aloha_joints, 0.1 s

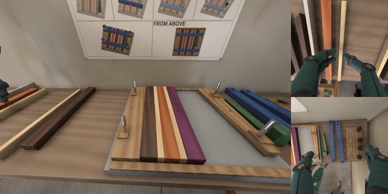R joints 73 93 -42 114 -82 90 -54, 435 -354 254, 25 3 -97, 10 -99 0, 126, tips 0 -75 146, 12 74 147, -12 74 147. L joints 107 101 -122 111 -84 60 -59, 360 471 59, 0 4 -100, 10 -99 -4, 17, tips 0 17 146, 12 -16 147, -12 -16 147. Torso joints 477. Base. Head 9 33. Camera 196 13 211, 83 13 -55, 15 -99 0
[1.876, 1.764, -2.134, 1.939, -1.470, 1.052, -1.025, 0.13, 0.000, 0.017, 0.146, 0.012, -0.016, 0.147, -0.012, -0.016, 0.147, 1.276, 1.632, -0.734, 1.984, -1.424, 1.568, -0.947, 1.00, 0.000, -0.075, 0.146, 0.012, 0.074, 0.147, -0.012, 0.074, 0.147, 0.477, 0.000, 0.000, 0.000, 0.150, 0.580]

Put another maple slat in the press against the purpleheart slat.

[1.832, 1.737, -2.145, 1.944, -1.496, 0.994, -0.996, 0.14, 0.000, 0.018, 0.146, 0.012, -0.017, 0.147, -0.012, -0.017, 0.147, 1.276, 1.632, -0.734, 1.984, -1.424, 1.568, -0.946, 1.00, 0.000, -0.075, 0.146, 0.012, 0.074, 0.147, -0.012, 0.074, 0.147, 0.477, 0.000, 0.000, 0.000, 0.149, 0.578]
